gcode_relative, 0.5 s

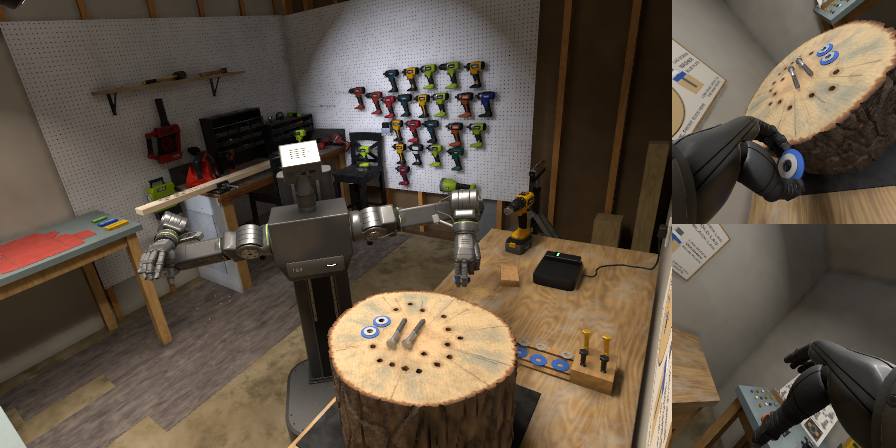R 420 -370 1099, 64 0 -77, 77 0 64, 81, tips 13 -10 103, 18 89 104, 3 90 105, -11 90 102, -24 88 86. L 442 387 988, -1 0 -100, -95 33 1, 37, tips 13 -13 105, 20 -63 105, 5 -62 105, -9 -35 49, -19 -35 44. Base. Camera 1349 65 1566, -92 2 -38, 7 99 -12

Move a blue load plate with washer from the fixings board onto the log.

T1 G91 G1 X0.0 Y-0.3 Z-0.1
T2 G91 G1 X30.5 Y-110.0 Z-0.5 A0.0 B0.1 C4.2 S21.6
